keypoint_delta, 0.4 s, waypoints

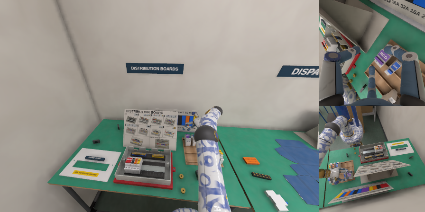R 220 590 606, -63 77 6, 77 64 -3, 64, tips 0 -40 146, 35 21 146, -35 20 147. Base. Camera 719, 0 51 86, 100 0 0

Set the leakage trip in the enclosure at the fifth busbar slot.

R501535496502500503493496500t500502500i498499500m502498500 B500500500
